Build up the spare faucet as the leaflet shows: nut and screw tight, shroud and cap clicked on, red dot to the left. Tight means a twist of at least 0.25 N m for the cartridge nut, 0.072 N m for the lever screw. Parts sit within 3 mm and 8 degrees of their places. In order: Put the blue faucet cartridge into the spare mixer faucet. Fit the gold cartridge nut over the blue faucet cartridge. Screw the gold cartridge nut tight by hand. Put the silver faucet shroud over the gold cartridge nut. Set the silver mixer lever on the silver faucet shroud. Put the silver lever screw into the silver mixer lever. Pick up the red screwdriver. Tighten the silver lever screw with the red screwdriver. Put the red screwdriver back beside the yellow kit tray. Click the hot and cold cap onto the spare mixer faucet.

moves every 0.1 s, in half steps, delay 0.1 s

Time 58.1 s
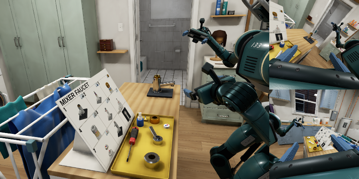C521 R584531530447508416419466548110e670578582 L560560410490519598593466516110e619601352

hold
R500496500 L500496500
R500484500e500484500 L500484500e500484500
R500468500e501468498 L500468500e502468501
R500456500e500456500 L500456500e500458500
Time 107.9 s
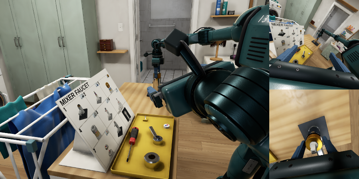C521 R537596559500600499504501600058e601529522 L524533346490519598592466517110e584574289

R500500500499392502500
R500500500499392502500
R500500500499392502500
R500500500499392502500
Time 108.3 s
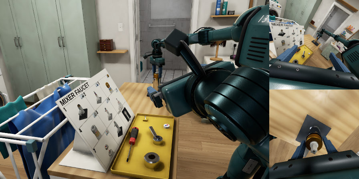C521 R537596559500600499436501577058e601529522 L524533346490519598592466517110e584574289

R500500500499406502500
R500500500499426502500
R500500500499454502500
R500500500500482500500
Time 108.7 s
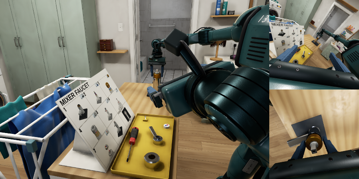C521 R537596559500600499402500520058e601529522 L524533346490519598592466517110e584574289

hold
R500500500500500500460
R500500500500500500460
R500500500500500500460
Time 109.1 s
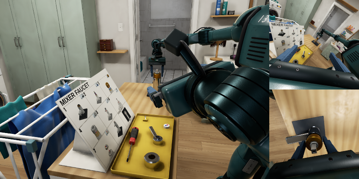C521 R538596559500600499402500518049e601529522 L524533346490519598592466517110e584574289

R500500500500502500490
R500500500500502500490
R500500500500500500490
hold
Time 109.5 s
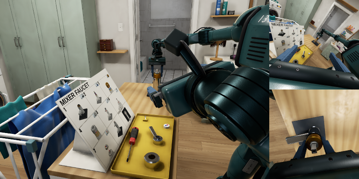C521 R538596559500600499402500519049e601529522 L524533346490519598592466517110e584574289

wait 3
R500500500500546500500
R500500500501592498500
R500500500501606498500e499492502
R500500500501606498500
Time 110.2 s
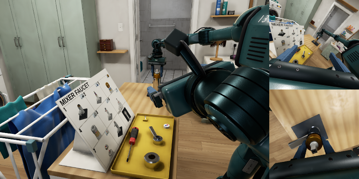C521 R538596559499600499420500560049e601528523 L524533346490519598592466517110e584574289

R500500500500606496500
R500500500500606496500
R500500500500608496500
R500500500500608496500
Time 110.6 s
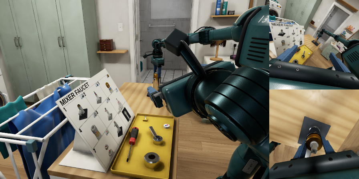C521 R538596559499600500500500600049e602528523 L524533346490519598592466517110e583574289

R500500500499606497500
R500500500499608497500
R500500500497608496500
R500500500497606496500
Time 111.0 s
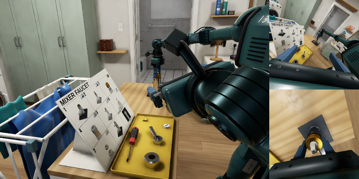C521 R538596559499600500573501568049e602529523 L524533346490519598592466517110e583574289

R500500500499606497500
R500500500499608497500
R500500500499608497500
R500500500497606496500
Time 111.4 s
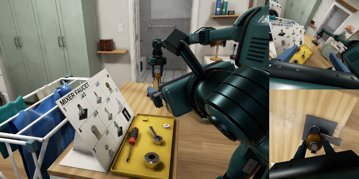C521 R538596559499600500600501503049e602529523 L524533346490519598592466517110e583574289

R500500500497606496500
R500500500498602495500
R500500500497578496500
R500500500497554496500
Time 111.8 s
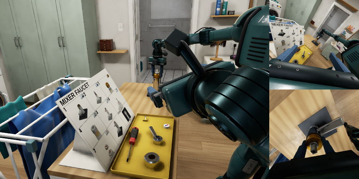C521 R538596559498600501574502432049e602529523 L524533346490519598593466517110e584574289

R500500500497550496500
R500500500497552496500
R500500500496548495500
R500500500496540495500
